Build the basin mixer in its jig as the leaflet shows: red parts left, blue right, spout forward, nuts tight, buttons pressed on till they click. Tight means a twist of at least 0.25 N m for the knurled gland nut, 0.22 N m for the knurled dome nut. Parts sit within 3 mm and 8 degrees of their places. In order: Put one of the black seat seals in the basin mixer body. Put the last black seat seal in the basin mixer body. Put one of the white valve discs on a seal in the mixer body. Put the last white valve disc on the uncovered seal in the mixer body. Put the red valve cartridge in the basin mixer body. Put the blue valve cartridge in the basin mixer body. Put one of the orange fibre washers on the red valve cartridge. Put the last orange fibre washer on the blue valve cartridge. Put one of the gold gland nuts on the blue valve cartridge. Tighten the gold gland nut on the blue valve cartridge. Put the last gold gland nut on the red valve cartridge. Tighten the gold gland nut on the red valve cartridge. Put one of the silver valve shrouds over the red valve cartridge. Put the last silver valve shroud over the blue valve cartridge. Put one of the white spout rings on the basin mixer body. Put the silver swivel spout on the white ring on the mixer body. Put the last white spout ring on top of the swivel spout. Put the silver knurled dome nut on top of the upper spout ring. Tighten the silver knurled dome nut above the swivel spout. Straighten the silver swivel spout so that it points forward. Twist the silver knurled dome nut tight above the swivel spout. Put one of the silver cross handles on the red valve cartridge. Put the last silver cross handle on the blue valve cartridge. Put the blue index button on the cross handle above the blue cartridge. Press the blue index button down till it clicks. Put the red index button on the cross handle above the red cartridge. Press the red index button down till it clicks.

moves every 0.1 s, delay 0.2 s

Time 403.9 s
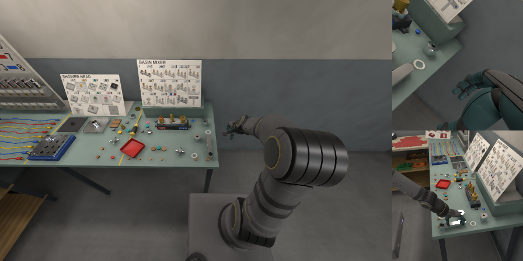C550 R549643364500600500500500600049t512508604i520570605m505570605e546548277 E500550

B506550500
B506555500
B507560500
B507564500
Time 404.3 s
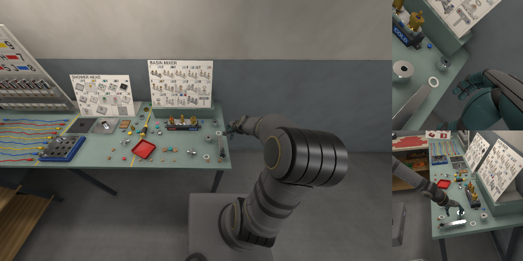C550 R549643364500600500500500600049t512508604i520570605m505570605e547548277 E500550

B507568500
B508570500
B508573500
B508574500
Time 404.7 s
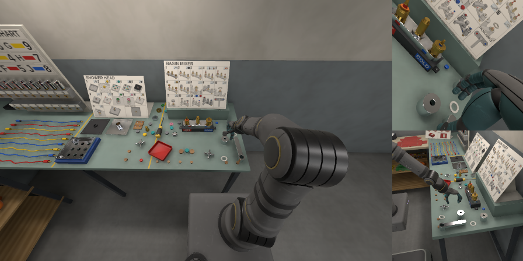C550 R549643364500600500500500600049t512508604i520570605m505570605e544548277 E500550

B508575499
B509575499
B509575500
B508574500
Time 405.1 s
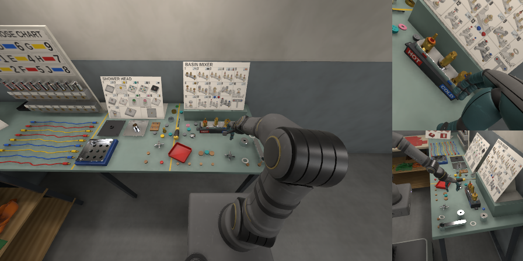C550 R549643364500600500500500600049t512508604i520570605m505570605e544548277 E500550

B508572500
B507569500
B507566500
B507563499
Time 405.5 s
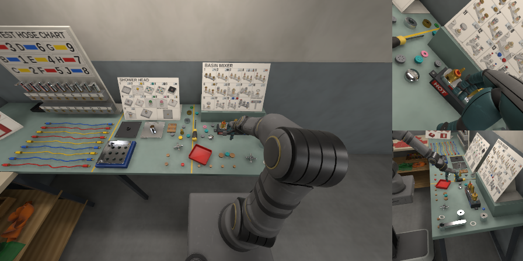C550 R549643364500600500500500600049t512508604i520570605m505570605e544548277 E500550

B507559500
B506553500
B505548500
B505542500
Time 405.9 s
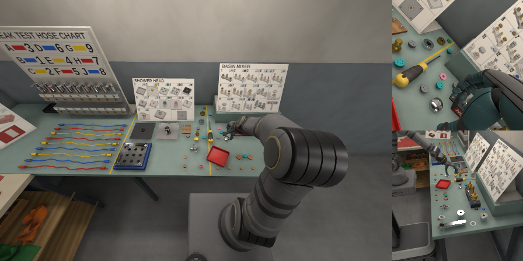C550 R549643364500600500500500600049t512508604i520570605m505570605e545548277 E500550

B504536500
B503530500
B502523500
B502516500
